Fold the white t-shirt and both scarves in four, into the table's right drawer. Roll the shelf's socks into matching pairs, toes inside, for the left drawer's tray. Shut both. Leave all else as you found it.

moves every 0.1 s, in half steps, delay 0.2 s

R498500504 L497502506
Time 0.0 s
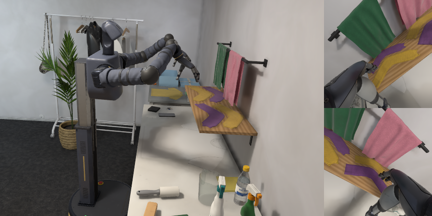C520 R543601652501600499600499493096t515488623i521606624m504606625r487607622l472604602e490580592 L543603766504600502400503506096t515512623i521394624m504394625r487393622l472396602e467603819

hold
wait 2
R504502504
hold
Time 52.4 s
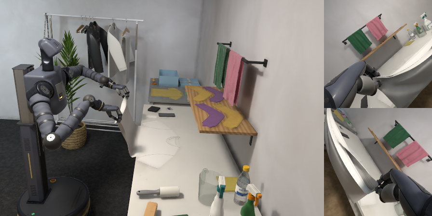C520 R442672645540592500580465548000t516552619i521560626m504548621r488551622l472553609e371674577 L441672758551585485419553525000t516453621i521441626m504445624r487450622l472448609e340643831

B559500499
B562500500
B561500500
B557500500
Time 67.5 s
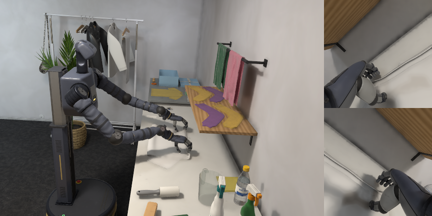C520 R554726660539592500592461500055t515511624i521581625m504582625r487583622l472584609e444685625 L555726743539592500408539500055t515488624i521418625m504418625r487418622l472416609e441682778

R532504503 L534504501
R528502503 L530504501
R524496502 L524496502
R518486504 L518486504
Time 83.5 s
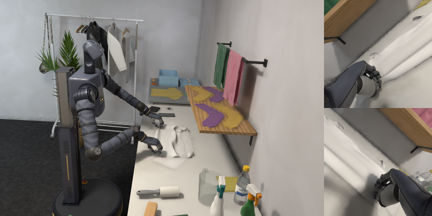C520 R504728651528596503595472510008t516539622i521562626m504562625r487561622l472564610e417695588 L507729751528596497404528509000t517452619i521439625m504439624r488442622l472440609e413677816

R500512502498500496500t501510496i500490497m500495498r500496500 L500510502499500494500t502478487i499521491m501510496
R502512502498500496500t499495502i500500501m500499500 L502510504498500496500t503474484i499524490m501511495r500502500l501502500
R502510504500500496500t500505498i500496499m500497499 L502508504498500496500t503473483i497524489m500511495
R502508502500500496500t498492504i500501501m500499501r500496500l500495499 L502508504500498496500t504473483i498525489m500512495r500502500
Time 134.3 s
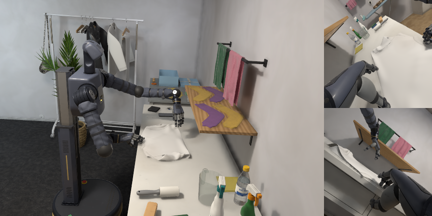C520 R470736692575566508565425507058t515517624i521603625m504578626r487575622l472577609e427703613 L537703722501600500483500599096t515510624i521400626m504395625r487395622l472397603e463665778

Ri500491500m500497499
R500504502i500491499r500495499l500497500
Rt500499500i500490499r500498500l500498500
Ri500490500
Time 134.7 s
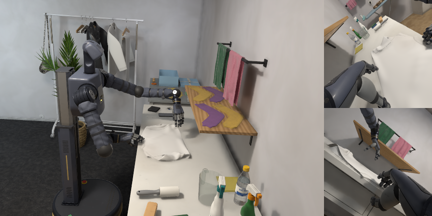C520 R470736692575566508565425507051t515520624i521596626m504576625r487576622l473578609e427703613 L537703722501600500483500599096t515510624i521400626m504395625r487395622l472397603e463665778

Ri500488500
Ri500487500
Rt500508499i500497500m500497499
Rt502526493i500491499m500491498r500499500l500499500
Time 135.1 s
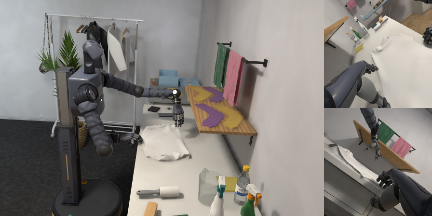C520 R470736692575566508565425507045t515520624i521582625m504577625r487575622l473577609e427703613 L537703722501600500483500599096t515510624i521400626m504395625r487395622l472397603e463665778

R498494502t502522494i500494499m500492498r500500499
R494476501t500502500i500498500m500499500r500504500l500503500e505484464
R498466502499500506500t499480504i500506501m500507501r500507500l500507500e510482461
R506468503498500516500t498473505i500509501m500511502r500507500l500507500e512480459
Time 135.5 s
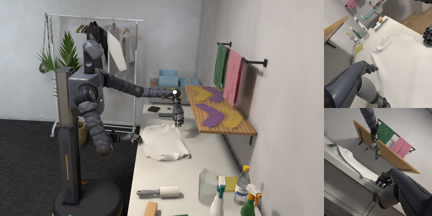C520 R470735692575566508566425507017t517539620i521573625m504571624r487574621l473576609e428703612 L537703722501600500483500599096t515510624i521400626m504395625r487395622l472397603e463665778

R512474503498500524500t499482502i500504500m500505500r500502500l500502500e512478459
R514476503495500526500i500501500m500502500l500500499
R514478505495500526500t500499500i500498500m500498500r500498500l500498500
R514478505497500526500m500499500
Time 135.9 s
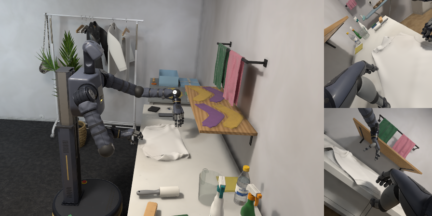C520 R471728692566575507575434508050t515515625i521580626m504580625r487581622l473583610e431701611 L537703722501600500483500599096t515510624i521400626m504395625r487395622l472397603e463665778

R516476506497500526500t500504500r500497500l500498500
R516478504497500526500t501513498i500495499m500498499l500498500
R514486505495500528500t500504500i500497500e517476470
R514496505495500530500t500498500i500499500m500499500e517478470
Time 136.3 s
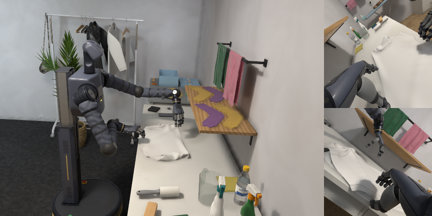C520 R473723692550587505586450509047t515516625i521578626m504579625r487578622l473580609e435699611 L537703722501600500483500599096t515510624i521400626m504395625r487395622l472397603e463665778

R514504503497502532500e511480469
R514508503497502532500
R514508505495500532500
R514508505495500532500
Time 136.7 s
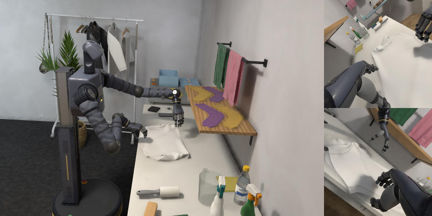C520 R475722692529596503595471509044t515517624i521576625m504577625r487577622l473580609e440696614 L537703722501600500483500599096t515510624i521400626m504395625r487395622l472397603e463665778

R514508503497500532500
R514510503497500532500
R510514503498500524500
R506522505499500512500
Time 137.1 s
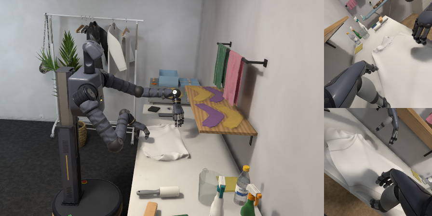C520 R477723692505600500599495510045t515517624i521576625m504577625r487577622l473580609e443695616 L537703722501600500483500599096t515510624i521400626m504395625r487395622l472397603e463665778

R502526502
R500522502e486496456
R500518502e488494457
R502518502
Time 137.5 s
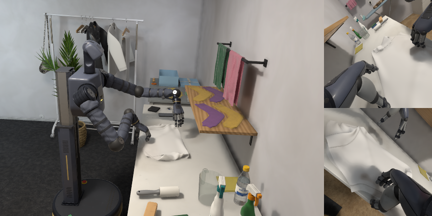C520 R478727693497600500599503510045t515517624i521576625m504577625r487577622l473580609e443695617 L537703722501600500483500599096t515510624i521400626m504395625r487395622l472397603e463665778

R496516502
R486510501
R478508500
R474508501m500499500
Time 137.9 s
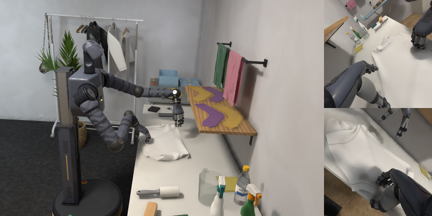C520 R477729693497600500599502510046t515517624i521577625m504578625r487577622l473580609e442695616 L537703722501600500483500599096t515510624i521400626m504395625r487395622l472397603e463665778

R474508501
R474508499m500498500
R474508499
R474508501
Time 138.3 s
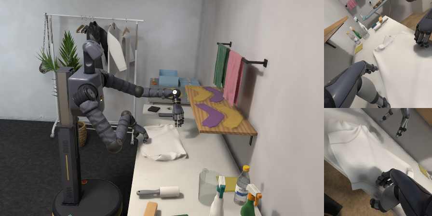C520 R472729692498600500599502510046t515517624i521577625m504578625r487577622l473580609e440697615 L537703722501600500483500599096t515510624i521400626m504395625r487395622l472397603e463665778

R474508501
R474508501m500498501
R480508500
R488508501
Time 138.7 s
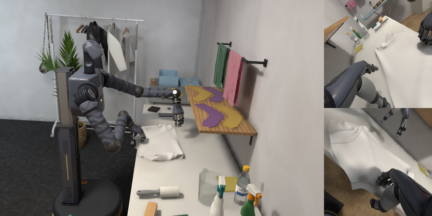C520 R467729692498600500599502510046t515517624i521577625m504578625r487577622l473580609e438698615 L537703722501600500483500599096t515510624i521400626m504395625r487395622l472397603e463665778

Ri500499500m500498500
hold
hold
hold
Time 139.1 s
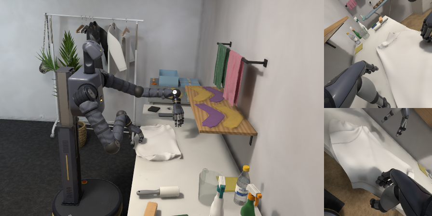C520 R466729692498600500599502510045t515517624i521577625m504577625r487577622l473580609e437698615 L537703722501600500483500599096t515510624i521400626m504395625r487395622l472397603e463665778

hold
hold
Rm501498500
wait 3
R496510502501500488500e487492452 L496522480500504500500
R494512501502500476500e479494448 L492542455500508500500
R492512501503500472500e473498447 L492552441500510500500
R494512501503500470500m499500499e473498449 L493546445500510500500
R496512502503500470500 L494538461500508500500
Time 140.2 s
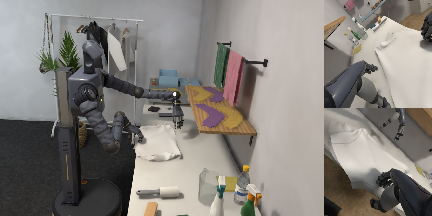C520 R465730692510600501599490510044t515517624i521576625m505576625r487577622l473580609e435699613 L536708715501600500487500599096t515510624i521400626m504395625r487395622l472397603e464668773

R496512504503500472500 L498528478
R498512504503500472500i500501500 L500522484
R498512502503500470500m500500501 L500520484
R498512502505500470500m500501501 L498520482
